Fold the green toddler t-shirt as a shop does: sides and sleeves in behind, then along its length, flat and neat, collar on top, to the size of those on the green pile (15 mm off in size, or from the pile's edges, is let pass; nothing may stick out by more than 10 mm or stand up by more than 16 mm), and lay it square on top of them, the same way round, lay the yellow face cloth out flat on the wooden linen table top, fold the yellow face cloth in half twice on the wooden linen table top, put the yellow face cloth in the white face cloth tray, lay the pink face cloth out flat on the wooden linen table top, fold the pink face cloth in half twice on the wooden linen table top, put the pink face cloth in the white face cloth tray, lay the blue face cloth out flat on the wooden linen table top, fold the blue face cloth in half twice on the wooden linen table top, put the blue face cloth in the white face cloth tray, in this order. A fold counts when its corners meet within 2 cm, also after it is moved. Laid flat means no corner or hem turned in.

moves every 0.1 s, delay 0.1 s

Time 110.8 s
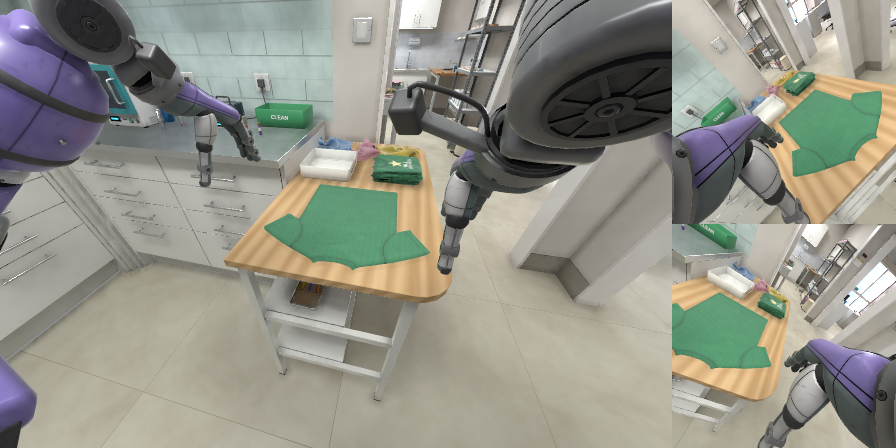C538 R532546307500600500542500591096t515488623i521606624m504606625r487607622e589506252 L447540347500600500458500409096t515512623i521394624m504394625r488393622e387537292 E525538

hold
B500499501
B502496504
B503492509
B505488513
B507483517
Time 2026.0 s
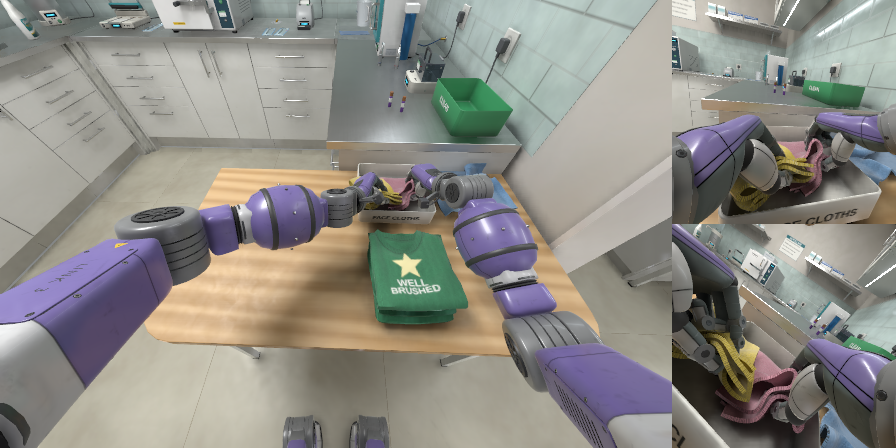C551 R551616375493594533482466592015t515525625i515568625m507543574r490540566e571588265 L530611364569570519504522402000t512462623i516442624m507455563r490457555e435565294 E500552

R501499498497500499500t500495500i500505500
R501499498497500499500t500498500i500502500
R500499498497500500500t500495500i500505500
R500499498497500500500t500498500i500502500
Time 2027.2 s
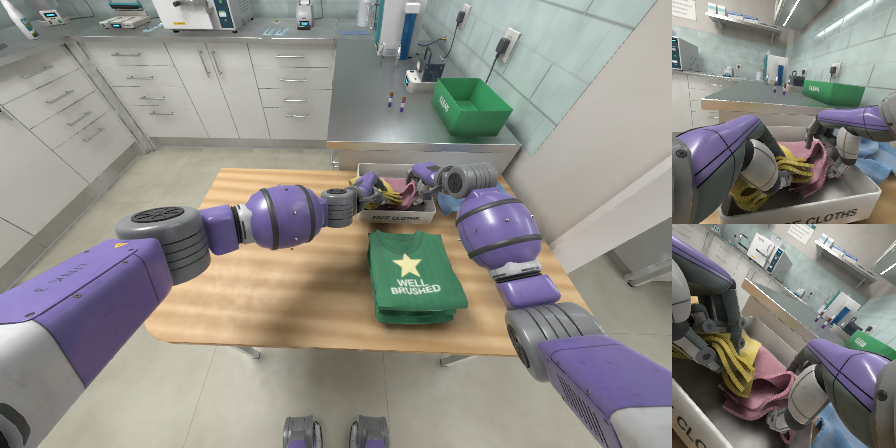C551 R551615373496597522481477595034t515513625i515581625m507543574r490540566e572586267 L530611364569570519504522402000t512462623i516442624m507455563r490457555e435565294 E500552

hold
hold
hold
hold
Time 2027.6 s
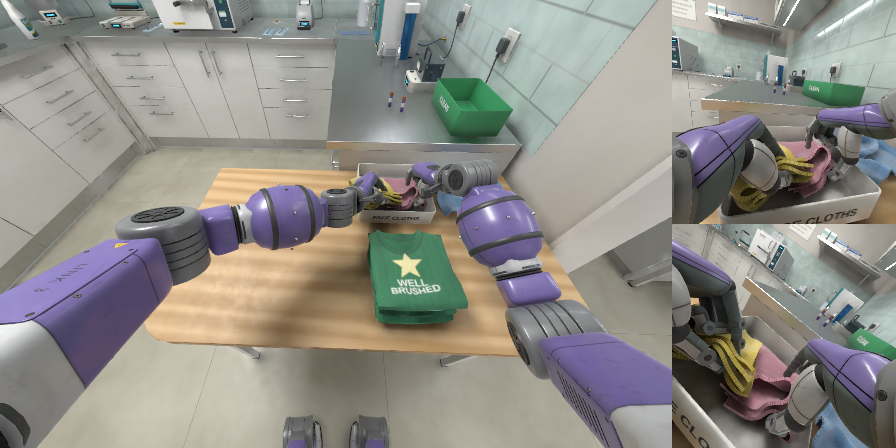C551 R551615372496598520481479596039t515510625i515584625m507543574r490540566e572586268 L530611364569570519504522402000t512462623i516442624m507455563r490457555e435565294 E500552

hold
L500500501
L499500502t504486496i502512496
L499500503t504488497i502510497
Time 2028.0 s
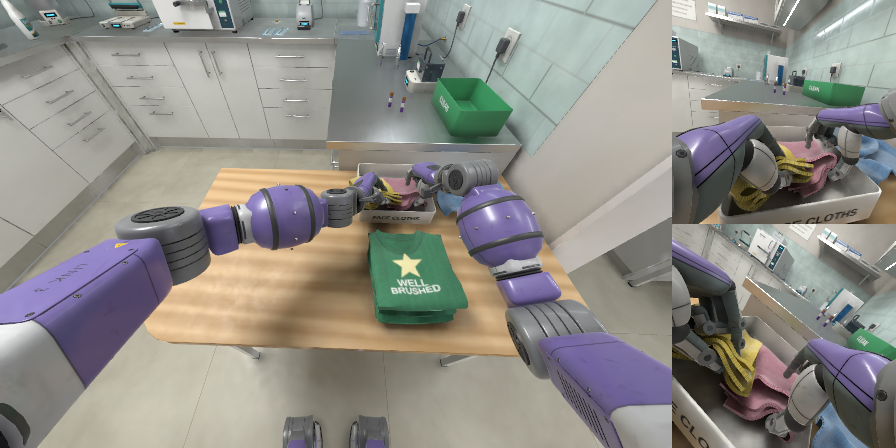C551 R551615372496598520481479596039t515510625i515584625m507543574r490540566e572586268 L530611364569570519504522402000t512462623i516442624m507455563r490457555e435565294 E500552

L499499503t504489497i501509497
L500499503t504493498i501506498m500500502r500501502
Lt503500500i500501500m500502506r500501505
L499500502t503507501i499495501m500501507r500504507
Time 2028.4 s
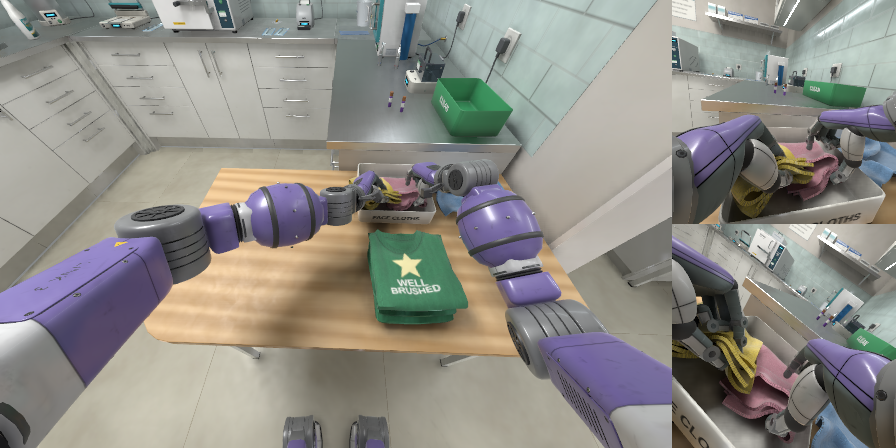C551 R551615372496598520481479596039t515510625i515584625m507543574r490540566e572586268 L529610365569570519504522402000t512463624i516441625m507455564r490458557e436564294 E500552

L499500503i499496501m500501504r500503507
L499499503t502510500i499492500m500500502r500501506
L500499502t501503500i500498500m500500502
L499499503t500506500i500494500
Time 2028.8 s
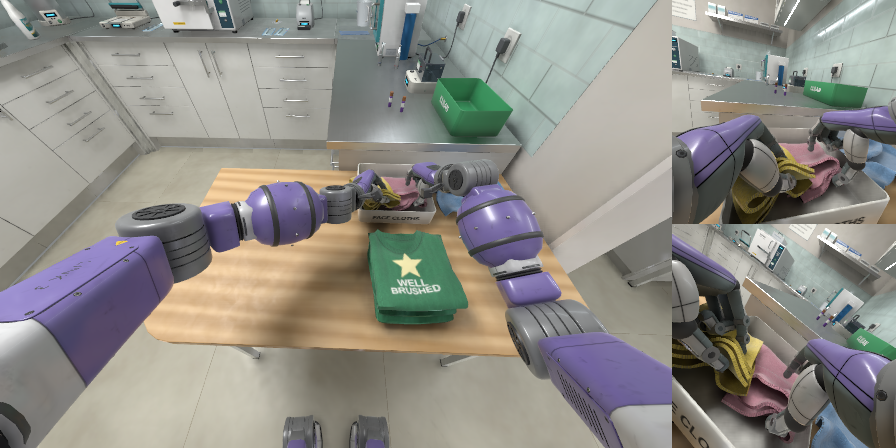C551 R551615372496598520481479596039t515510625i515584625m507543574r490540566e572586268 L529610366569570519504522402009t515470625i515436626m507456570r490461564e436564294 E500552

L499500503t500501500i500498500m500500502
L499500503t500505500i500494500m500500502
L500499503t500501500i500499500m499500502
L500499503t500506500i500494500
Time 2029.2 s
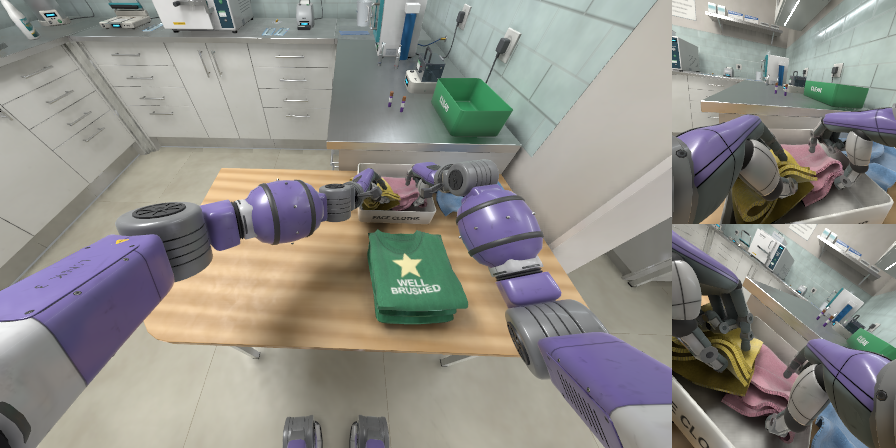C551 R551615372496598520481479596039t515510625i515584625m507543574r490540566e572586268 L529610367569570519504522402018t515476625i515430625m507456573r490460566e436563295 E500552

L500499502m500500501
L499500501m500500501
hold
hold
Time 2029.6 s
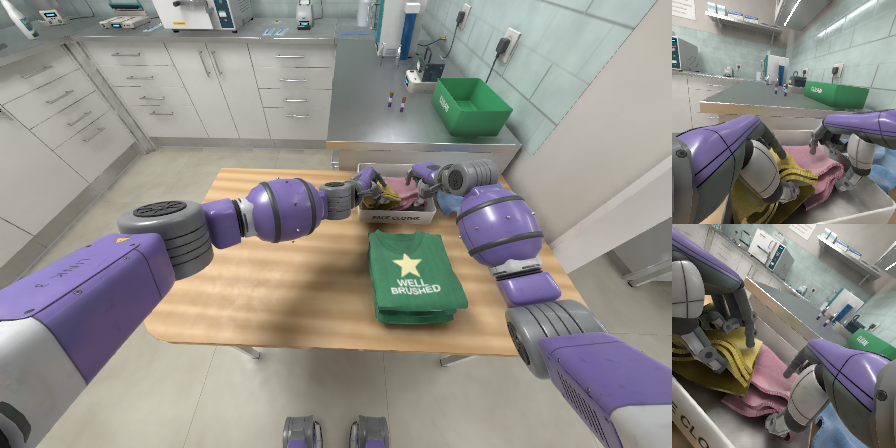C551 R551615372496598520481479596039t515510625i515584625m507543574r490540566e572586268 L529610368569570519504522402025t515480625i515426625m506456574r490460566e437563295 E500552

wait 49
R500499500 L500499499
R500497500 L500499498
R499496499 L500499497
R499496499 L500499497
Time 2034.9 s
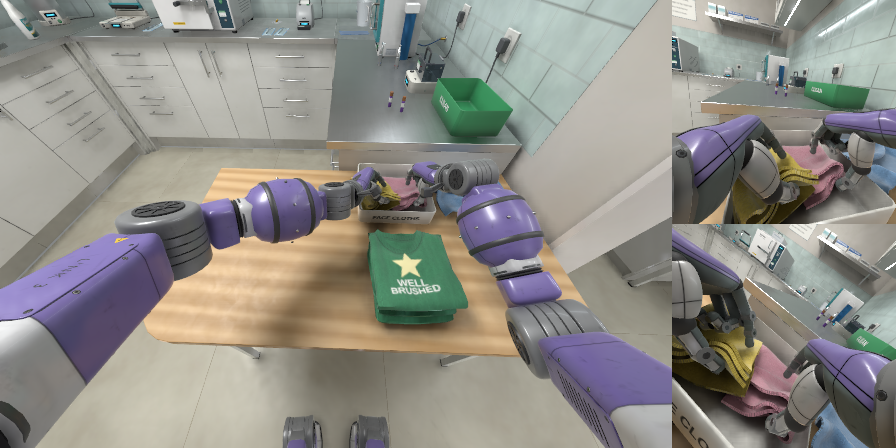C551 R551614372496598520481479596039t515510625i515584625m507543574r490540566e572586268 L529610367569570519504522402025t515481625i515425625m506456574r490460566e436563295 E500552

R499497499 L500499497
R500496500 L499499497e497497501
R500496500 L500499497
R500496499 L500499497
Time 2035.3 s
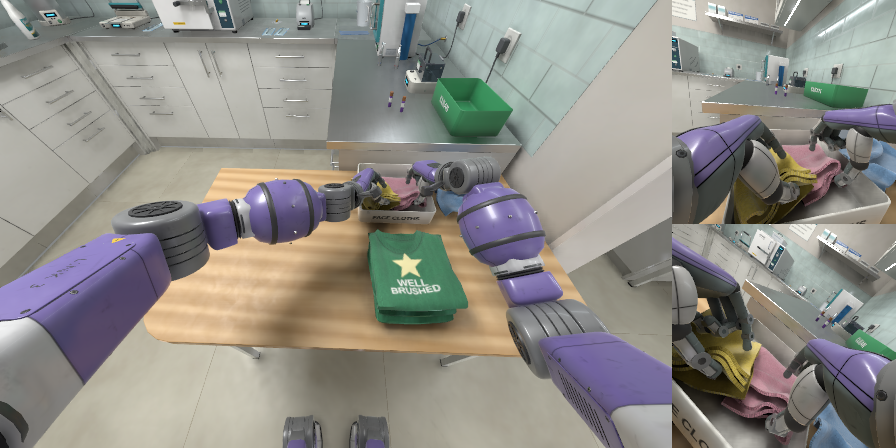C551 R551612372496598520481479596039t515510625i515584625m507543574r490540566e572586268 L529609366569570519504522402025t515481625i515425625m506456574r490460566e435563295 E500552

R499495499 L500498497
R499494499 L499497497
R499493500 L499496497
R499493500 L499497497
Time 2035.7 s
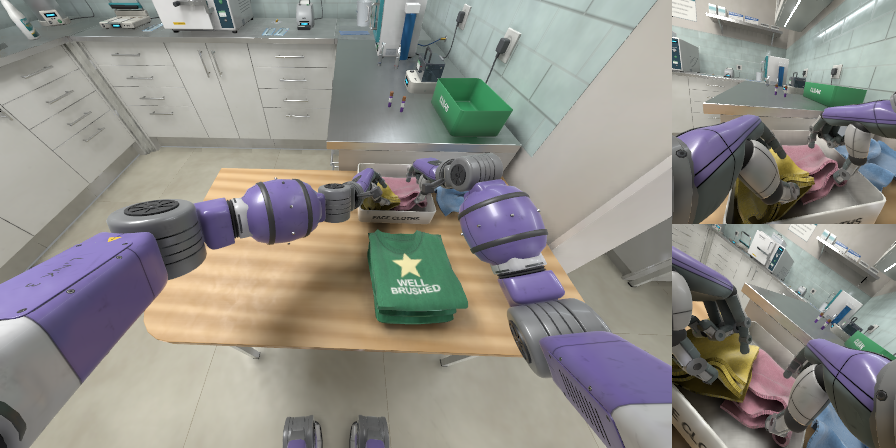C551 R551610372496598520481479596039t515510625i515584625m507543574r490540566e572585268 L528608365569570519504522402025t515481625i515425625m506456574r490460566e434562295 E500552

R499493499 L499497498
R499493499 L500497497
R499493499 L500496497
R498493500 L499497497
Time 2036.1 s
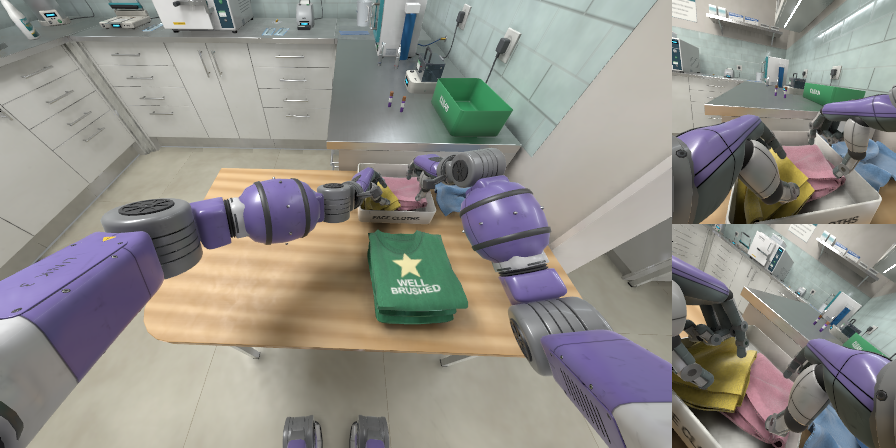C551 R550607371496598520481479596039t515510625i515584625m507543574r490540566e573585269 L528607364569570519504522402025t515481625i515425625m506456574r490460566e433562295 E500552

L499498499
hold
R500500500
hold
L500499500
L499492500
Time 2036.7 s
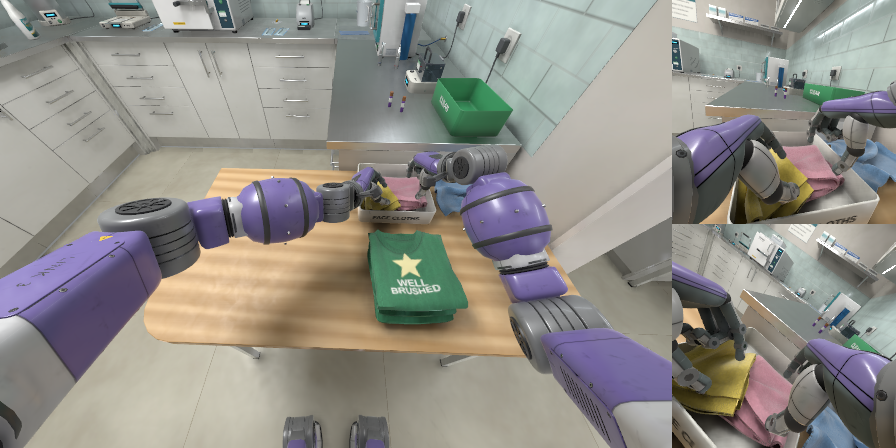C551 R550606371496598520481479596039t515510625i515584625m507543574r490540566e573585269 L528606364569570519504522402025t515481625i515425625m506456574r490460566e432562295 E500552

L498485500
L497482500
L497482500i500501500e493485505
L496485500501500504500
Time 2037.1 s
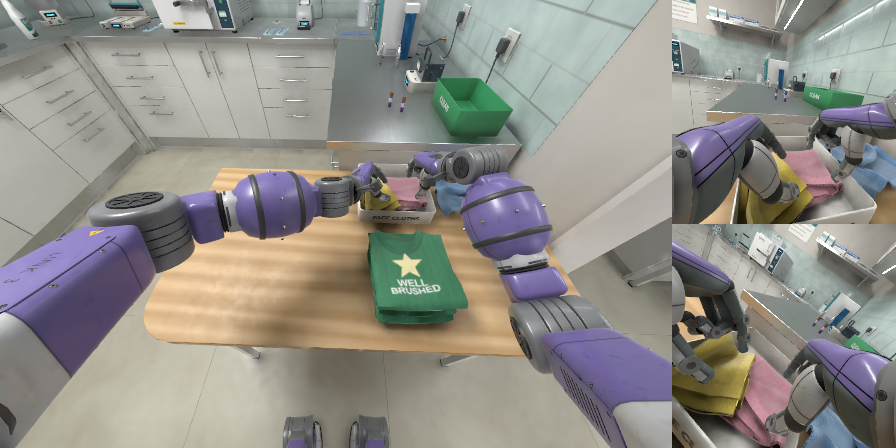C551 R550606371496598520481479596039t515510625i515584625m507543574r490540566e573585269 L527601364569570519504522402025t515481625i515425625m506456574r490460566e430559296 E500552

L496488501502500508500t500499500
L496490501503500510500
L496491501503500510500
L496491501503500511500t500499500i500501500
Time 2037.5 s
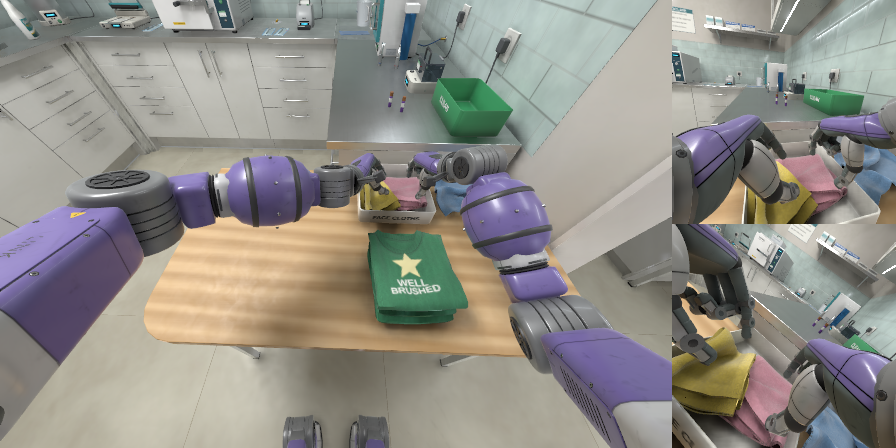C551 R550606371496598520481479596039t515510625i515584625m507543574r490540566e573585269 L525596364563575521503525403024t515480625i516426625m506456574r490460566e429552299 E500552

L496491501503500512500t500499500i500502500
L496491502503500512500t500495499i500504499r500500499
L496492502503500512500t500499500i500502500r500499500
L495493503503499513500t500496499i500503499e508481506
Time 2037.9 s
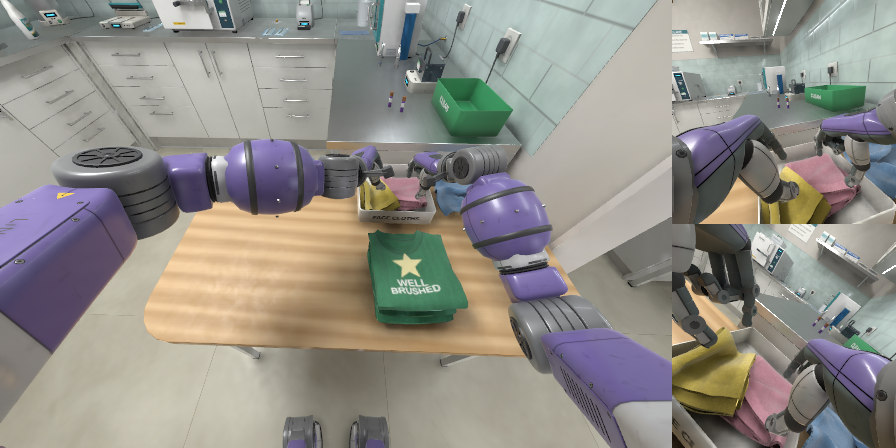C551 R550606371496598520481479596039t515510625i515584625m507543574r490540566e573585269 L523593365550583524499529404021t515478624i516428625m506456574r490460566e430545301 E500552

L495494503503499513500t499501500i499500500r500500501e509481506
L496494503503500512500t500497500i500502500r500501500e508484504
L496495503503500512500t500501501i500500501e508487503
L496495504504500511500t500497500i500503500r500500499e509488503
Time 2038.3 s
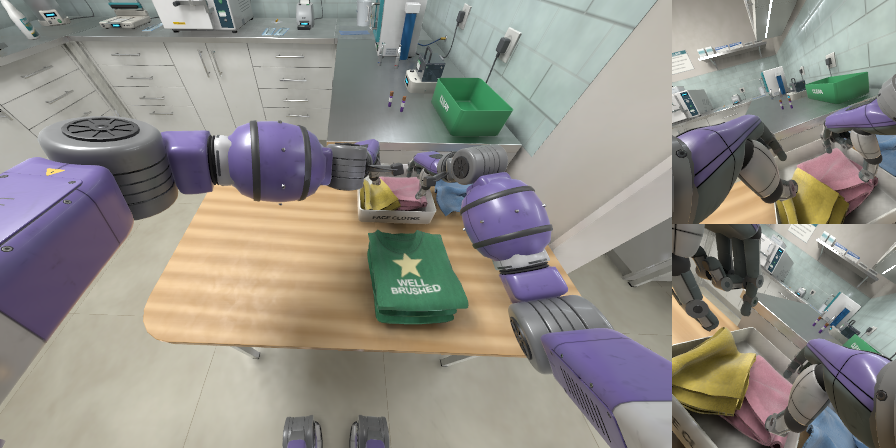C551 R550606371496598520481479596039t515510625i515584625m507543574r490540566e573585269 L520590366533590529493533406018t515476624i515430625m506456574r490460566e434537303 E500552

L495498504503499511500t500501500i499500500r500499500
L496497504503499510500
L496499504502500510500t500501500i499500500r500500501
L496499504503500509500
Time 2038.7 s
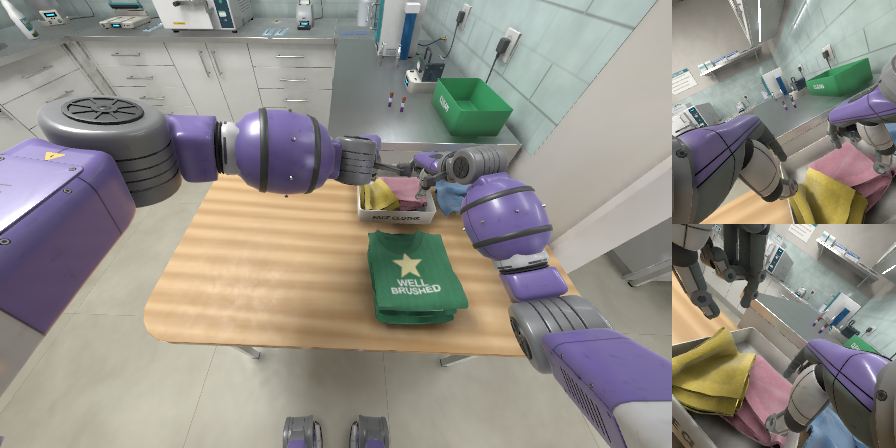C551 R550606371496598520481479596039t515510625i515584625m507543574r490540566e573585269 L518589368519592533489536407018t515476624i515430625m506456574r490459566e438533304 E500552

L496499504502500508500t500499500i500501500
L498499503502500507500
L498499503502500506500
hold
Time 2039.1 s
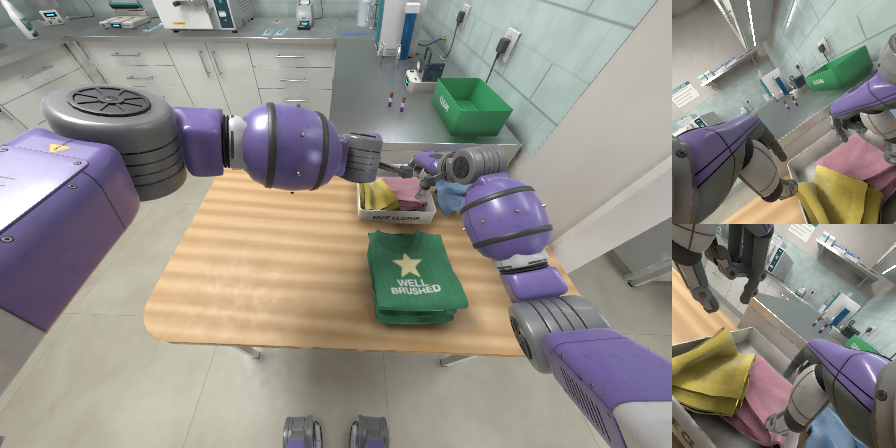C551 R550606371496598520481479596039t515510625i515584625m507543574r490540566e573585269 L517589369510593536485537408018t515476624i515430625m506456574r490460566e439532304 E500552

hold
hold
Rt500501500i500499500 L501500500499500501500
R499499501500499500500 L501501500498501501500
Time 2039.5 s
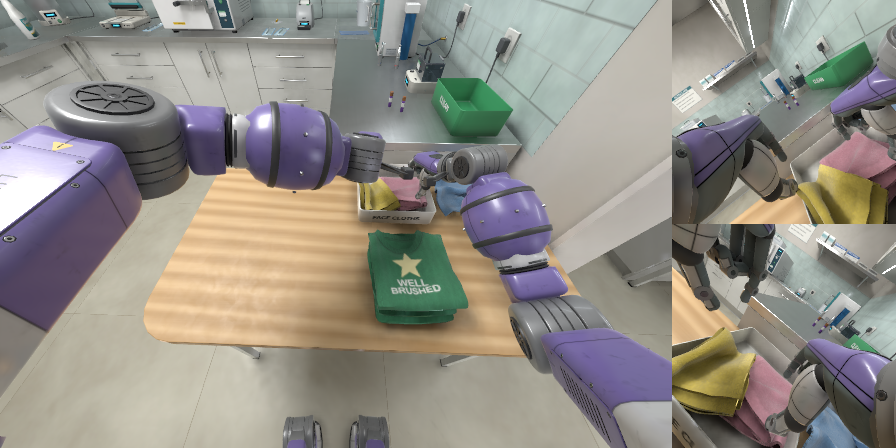C551 R550606371496598520481479596039t515510625i515584625m507543574r490540566e573585269 L516589370507593537484537409017t515475624i515430625m506456574r490460566e440532304 E500552

R499498502500498500500t500502500i500498500r500500499 L501500500497503501500t500499500i500501500m500500499r500500499
R498497503500497500500t500502500i500498500r500501500 L501500500497503500500i500502500m500500501
R498497503t500501500 L501500500497503500500t500499500m500500499
R498497503500497499500t500501500i500499500m500500499r500500499 L502501499496504500500t500498500i500502500m500500501
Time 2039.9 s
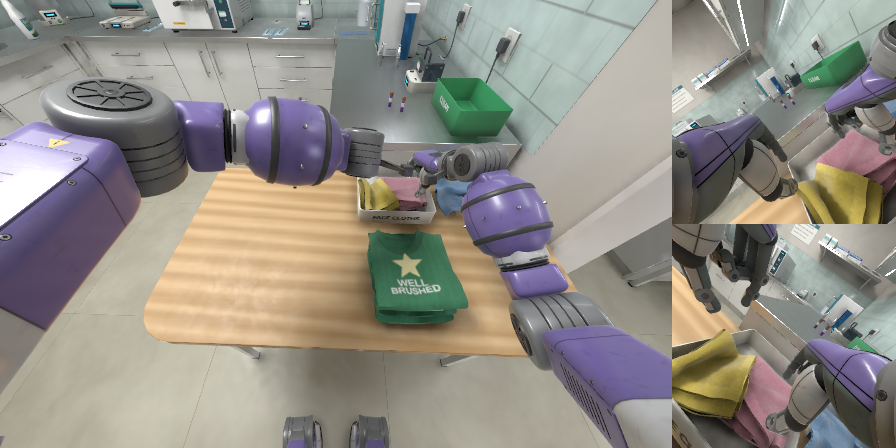C551 R549605372495598520478479595036t515511625i515582625m507543574r490540566e573584270 L517589369507594533481534408016t515475624i515431625m506456574r490460566e440531304 E500552

R498498504499497499500t500499500m499500500r500499500 L502501500496504501500t500499500m500500499
R498498504499497500500t500501500i500498500r500500499 L502501500496504501500t500499500
R497498504500497500500m500500501r500500501 L502502500496504501500t500499500i500502500m500500501e502493500
R497498504500497500500t500504500i500495500 L502502500495505501500m500500501
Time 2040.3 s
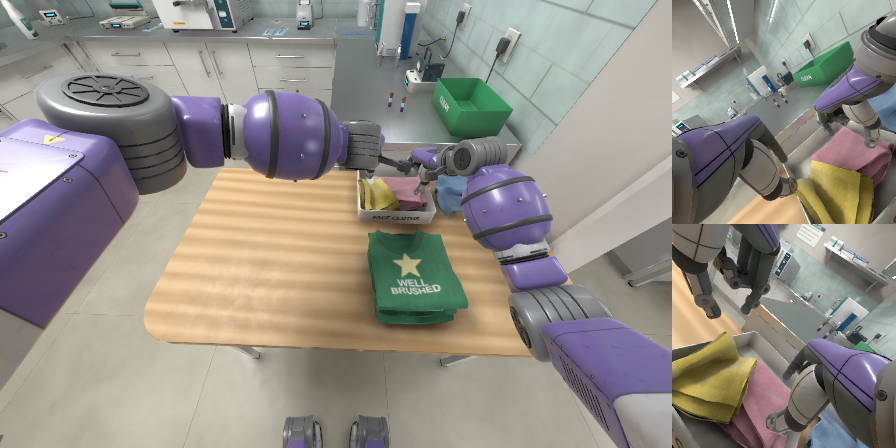C551 R548604374495598519474480595035t515512624i515581625m506543574r490540565e573582272 L517590369508596527475528407014t515473624i515433625m506456573r490460566e440530304 E500552

R497498504500496500500t500505500 L502502500495505501500
R497498504499496500500i500495500 L502504499495505501500t500499500i500502500m500500499
R497498505500496500500t500504500 L502503500495505501500t500498500i500502500m500500501
R497499505500496500500t500504500i500496500 L502503500495505501500t500499500m500499500
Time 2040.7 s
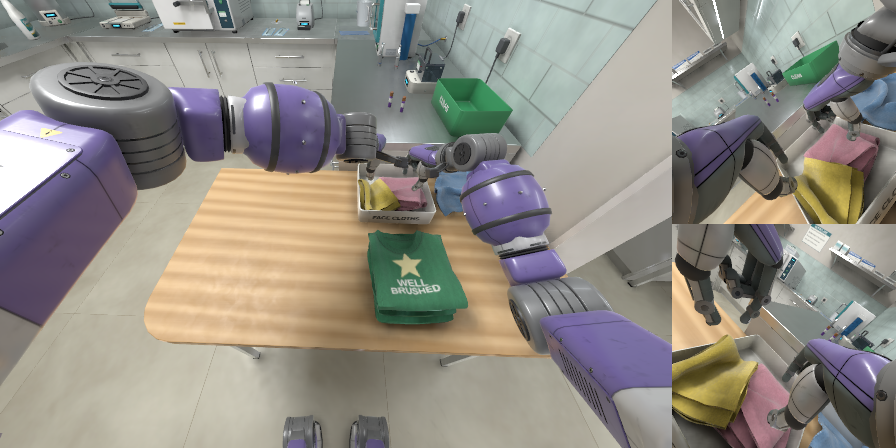C551 R547603376494598518469481593027t515517625i515575625m506543574r490540566e572580275 L518591369508598519467520408012t516472624i515435626m506457574r490460566e441528304 E500552

R497499505500496500500t500504500 L502504500495505501500t500499500i500502500m500500499
R496499504499496500500t500501500r500500499 L502505500494505501500t500497500i500503500m499500500
R496499504499496500500t500501500i500498500m500500499 L502505500494506501500t500499500i500502500m500501500
R496499505500496500500t500504500i500495500m499500500r500501500 L502506500495506501500t499498500i500502500m500500501
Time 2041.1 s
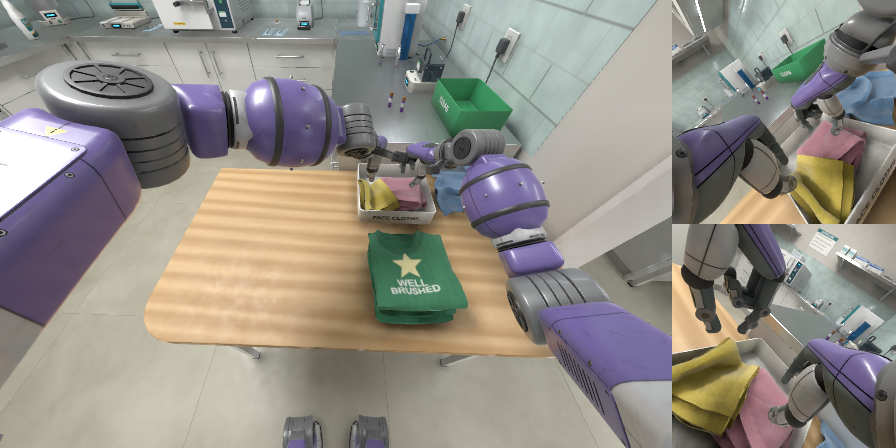C551 R546603377493598517463482591023t515520625i515572625m506543574r490540566e571578277 L519593368508599510460513409008t516470624i516437626m506457574r490460566e443528305 E500552

R496499505500496500500t500505500r500500501 L502506500495506501500i500502500
R496500505499496500500t500505500i500495500m500500501 L502506501494505501500m500500499
R496500505499496499500t500505500 L502507501494505501500t500499500m500500501
R496500505500496499500t500501500m500500499r500500499 L502508501495505502500t500498500i500502500m500500499
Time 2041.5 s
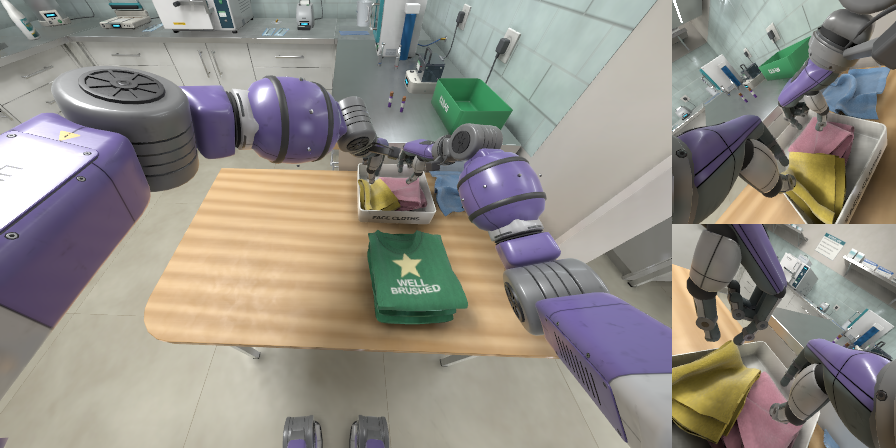C551 R544603379492598516459482589015t516525625i516567626m506543574r490540566e571577279 L520595368507600503454506412006t515469624i516439626m506457574r490460566e444529305 E500552

R496500505500496500500t499502500i499498500m500501500 L502507500495505502500t500498500i500502500m500500501
R496500505500496500500t500503500i500498500 L503507500495505501500m500499500
R496501504500496500500t500502500m500501500 L502508501495505501500t500498499i500502499m500500499
R495503504500496500500t500502500i500497500r500500501 L502508501495505501500t500498500i500501500m500500501
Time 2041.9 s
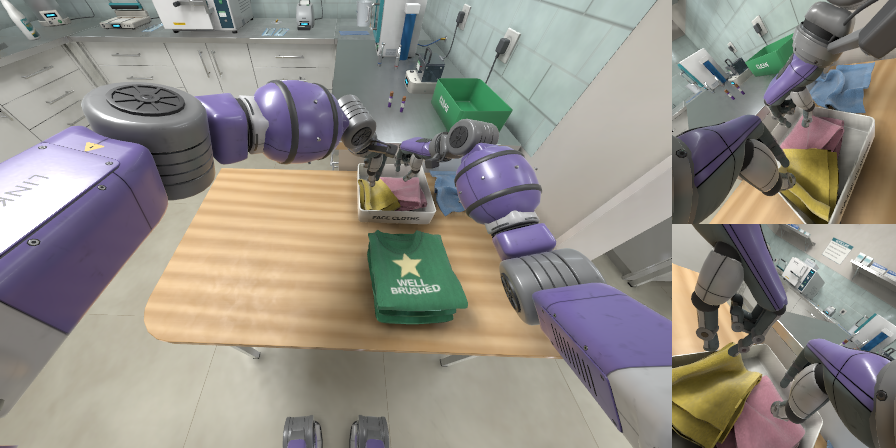C551 R542603381492599515453483587011t515528625i515565626m506544574r490540566e569574282 L521599368505600495447499415004t515467624i516441626m506456574r490460566e448532304 E500552

R496505504499497500500t500502500i500498500 L502509500496504500500t500499500i500502500m500500499
R496507504499497500500m500499500r500500499 L502511499498502500500i500501500m500500501
R496507505500497499500t500502500i500497500r500500499 L501512500t500499500
R496508504500497499500t499505500i500495500m500500501r500499500 L501514500i500501500m500500499
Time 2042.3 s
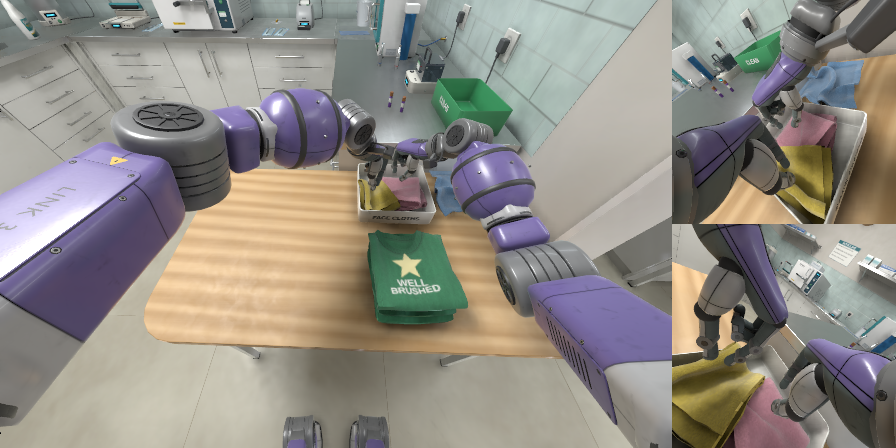C551 R541605383491599514449484585008t515530625i516563626m506544574r490540566e567573284 L522602368504599491443494418001t515466624i516443625m506456574r490460566e451536304 E500552

R496509503500497500500t500502499i500498499r500500501 L501516500500500500500m499500500e506507499
R496509503500497500500t500503499i500498499m500500499r500500499 L501517500t500499500i500501500m500500499e506507499
R497508503500498500500t500504500i500498500m500499500r500501500 L501516500t500498500i500499500m500500501
R497507503499498500500t500501500i500499500m500500499 L500516500t500499500i500501500m501500500
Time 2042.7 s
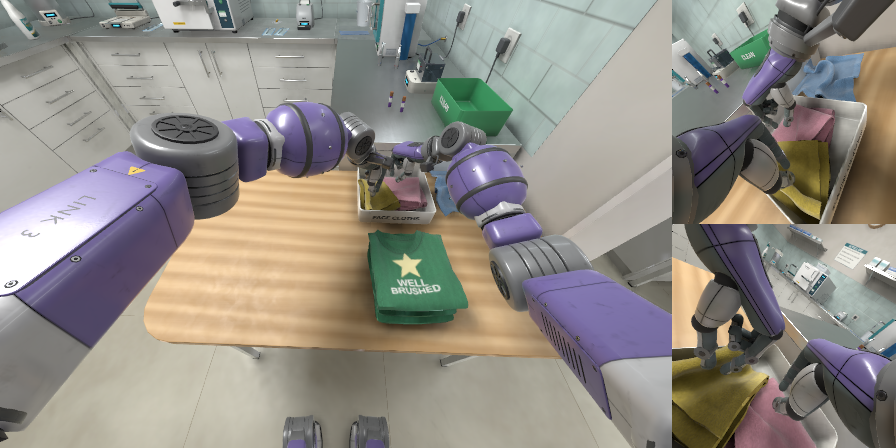C551 R539609384492599514446484582003t515534624i516559625m506544574r490540565e565572286 L522609368504599490443494418000t515464624i516444625m506456574r490460566e454539303 E500552

R497506503500498500500m500500501r500500501 L501513500t500499500i500499500m500500501
R497506502500498500500t500501500 L501512500i500502500m500500499
R499504501t500501500i500499500m500500499r500500499 Li500499500m500500501
Ri500500501m500500499r500499500 Li500499500
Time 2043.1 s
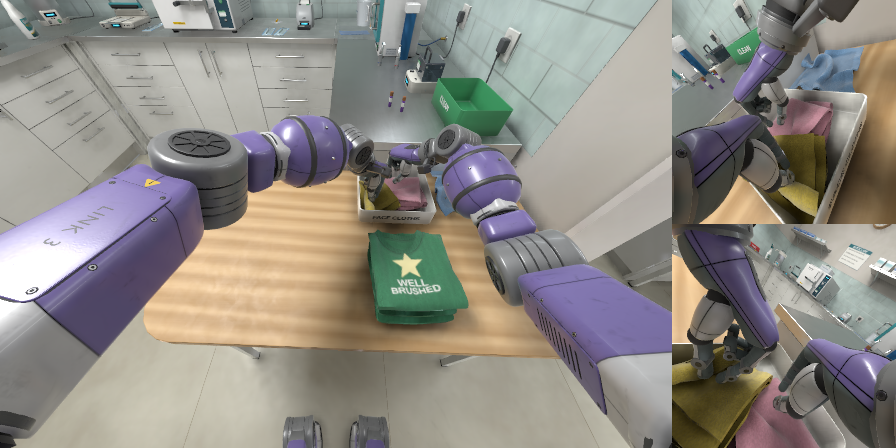C551 R538611385491599513443484581001t515535624i516558625m506543575r490540566e563571287 L522614368504599491443494418000t515463624i516444626m506456574r490460566e456542302 E500552

Ri500501500r500500499 L500500500i500499500m500500501
Rt500501500i500500499
Ri500499500m500500501r500501500 L500501500
Rm499500500 L500502500
Rm500500499r500500499 L500503500e500507498
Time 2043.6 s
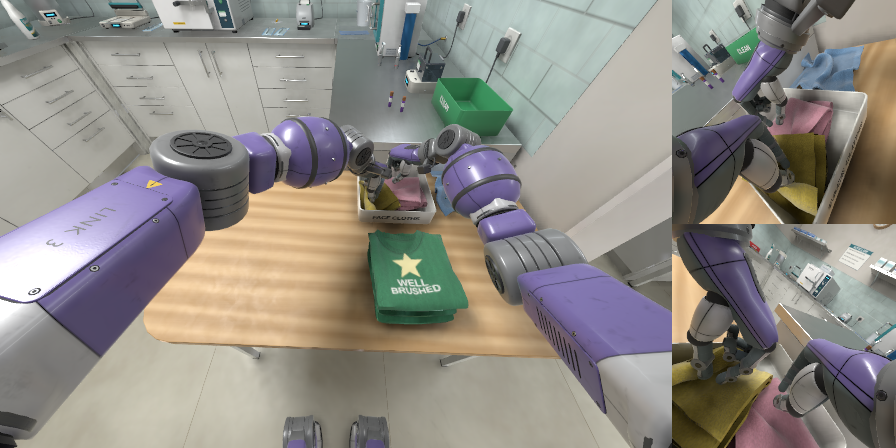C551 R538611385491599513443484581000t515536624i516557625m506544574r490541565e563570288 L522614368504599491443494418000t515463624i516443626m506456575r490460566e456543302 E500552

Ri500499500 L500503500e500509498
Rm500500501r500500501 L500503500e500508498
Ri500499500m500500501r500500501 L500503500e501506499
Rt500501500m500500499r500499500 L500503500e501505498
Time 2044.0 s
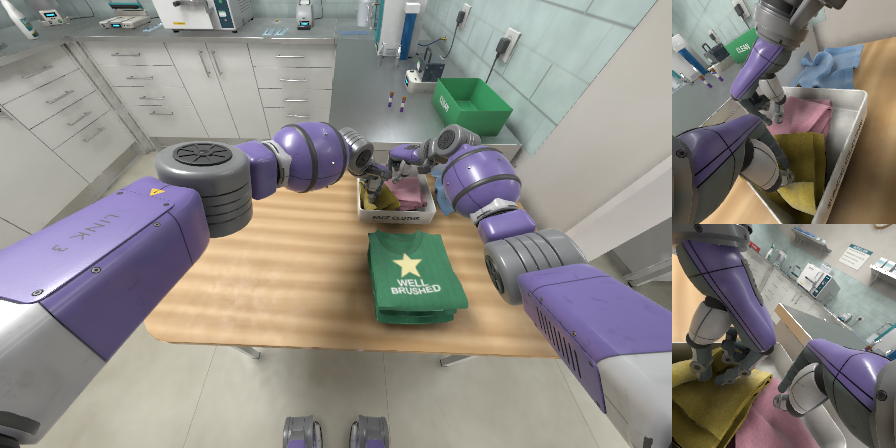C551 R538611385491599513443484581000t515536624i516556625m506544574r490541566e563570288 L522615368504599491443494418000t515463624i516443626m506456575r490460566e456546301 E500552

Rr500500499 L500503500e501505498
Rm500500501r500500501 L500503500e501505499
L500504500
Rr500500501 L500503501i500501500
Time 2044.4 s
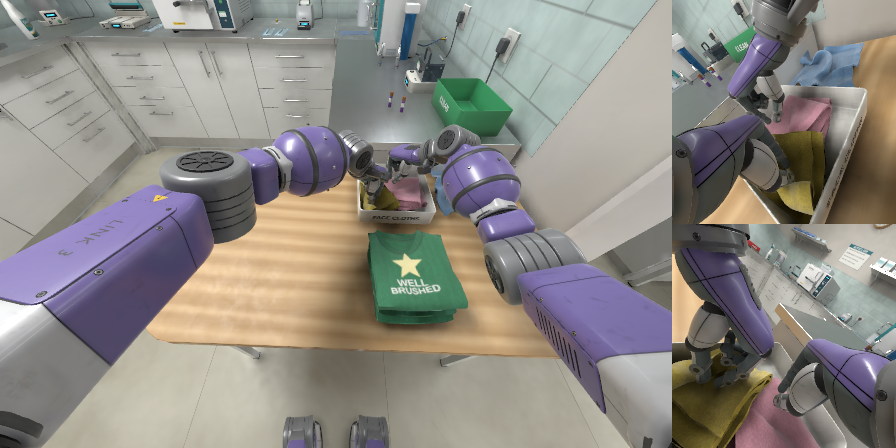C551 R538611385491599513443484581000t515537624i516556625m506543574r490540566e563570288 L522617368504599491443494418000t515463624i516443626m506456575r490460566e456548301 E500552

L500504500
L500504500
L500504500t500499500
L500504500
